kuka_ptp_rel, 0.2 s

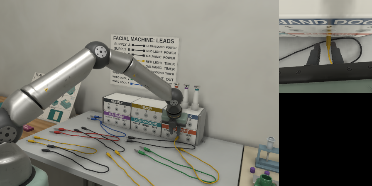R joints 12 53 -27 76 57 44 -74, 699 -269 60, 44 8 -89, 19 -98 0, 23. Torso joints 527. Base. Camera -277 -660 509, 82 51 -25, 53 -84 4

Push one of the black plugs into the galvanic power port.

PTP_REL {A1 1.36, A2 -1.52, A3 2.09, A4 0.72, A5 -1.41, A6 2.72, A7 -6.65}
